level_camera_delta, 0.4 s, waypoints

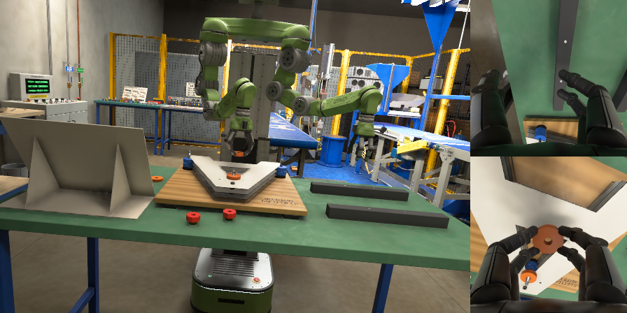R 35 257 1259, -1 100 0, 95 2 31, 30, tips 20 -23 145, 18 22 145, -18 22 145, -18 -23 146. L 552 241 1292, 0 100 1, -3 1 -100, 91, tips 19 23 146, 18 -84 143, -18 -84 142, -18 23 146. Base. Camera 402, 2 21 98, 100 -8 0

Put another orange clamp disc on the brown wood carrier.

R600496536501499499484t499509498i501484495m501485495r501517494 L500500500500500500501t500500500i500500500m500499500r500501500 B500500500
